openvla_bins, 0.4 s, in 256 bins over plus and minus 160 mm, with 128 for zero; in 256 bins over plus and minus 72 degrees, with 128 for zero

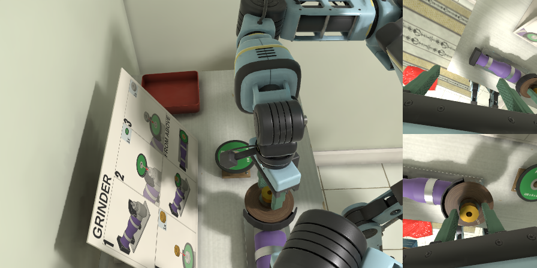R 137 118 825, 6 65 75, -37 -69 63, 46. L 126 255 545, 7 66 75, -23 -72 65, 110. Base. Camera 840, -7 -66 -75

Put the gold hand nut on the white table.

128 128 128 133 184 192 106 128 128 128 128 128 128 255 128 128 128
